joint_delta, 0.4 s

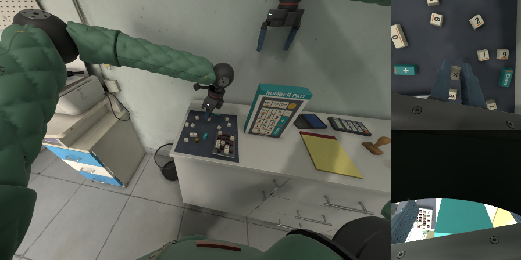R joints 131 57 -114 98 -68 98 -142, 741 -407 326, 0 0 -100, 0 -100 0, 110. L joints 107 13 -105 109 -85 85 -34, 638 -126 67, 13 17 -98, 79 -61 0, 15. Torso joints 463. Camera 143 -13 466, 71 -7 -70, -11 -99 0

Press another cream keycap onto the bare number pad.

R500499500500500500501500 L506431520538547506729495
